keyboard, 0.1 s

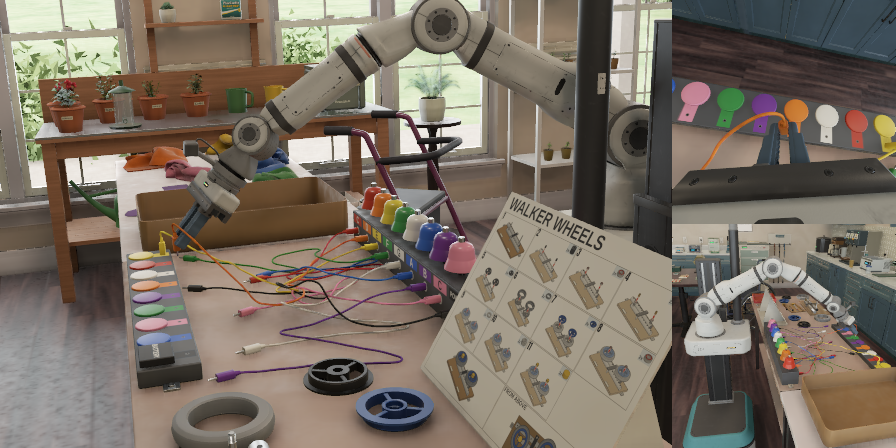R -293 384 1390, -63 76 -15, -44 -19 88, 11. Base. Camera 1302, -1 26 97, 100 4 0

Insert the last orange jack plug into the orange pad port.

> a6 f7 w6 k3 e3 x10
